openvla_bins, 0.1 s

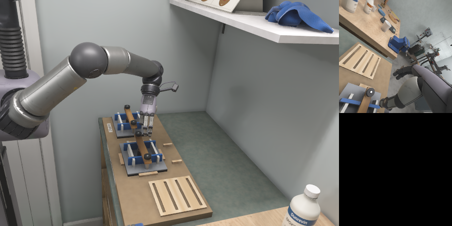R -69 52 928, -9 89 45, -10 44 -89, 60, tips 12 3 105, 20 76 105, 5 75 105, -8 34 55. Base. Camera 679, 9 -89 -45

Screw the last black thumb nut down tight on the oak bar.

128 128 128 128 128 128 191 128 128 128 128 128 128 128 128 128 128 128 128 128 128 128
